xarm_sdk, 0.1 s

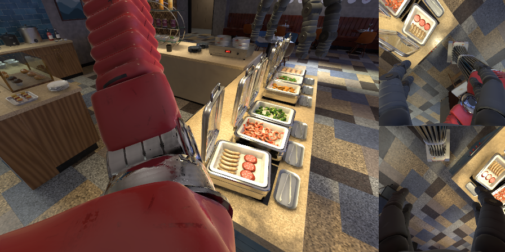R 392 72 710, 0 0 -100, 0 100 0, 126, tips 18 -74 147, 18 74 147, -18 74 147, -18 -74 147. L 277 389 774, 0 0 -100, 1 -100 0, 124, tips 18 70 147, 18 -70 147, -18 -70 147, -18 70 147. Camera 30 85 835, 17 78 -60, 98 -21 0
right.set_servo_cartesian([392.5, 72.0, 710.1, 180.0, 0.0, 179.9])
right.set_gripper_position(850)
right.move_thumb(18.4, -73.8, 146.7)
right.move_index(18.4, 73.6, 146.7)
right.move_middle(-18.4, 73.6, 146.7)
right.move_ring(-18.4, -73.6, 146.7)
left.set_servo_cartesian([276.9, 389.4, 774.4, -179.8, 0.1, 0.8])
left.set_gripper_position(833)
left.move_thumb(18.4, 70.0, 146.8)
left.move_index(18.4, -69.6, 146.9)
left.move_middle(-18.4, -69.6, 146.9)
left.move_ring(-18.4, 69.6, 146.9)

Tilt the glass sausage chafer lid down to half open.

right.set_servo_cartesian([392.4, 72.5, 710.0, 180.0, 0.0, 180.0])
left.set_servo_cartesian([279.5, 431.2, 758.2, -178.8, -0.2, 4.3])
left.set_gripper_position(715)
left.move_thumb(18.4, 60.0, 146.8)
left.move_index(18.4, -59.6, 146.9)
left.move_middle(-18.4, -59.6, 146.9)
left.move_ring(-18.4, 59.6, 146.9)
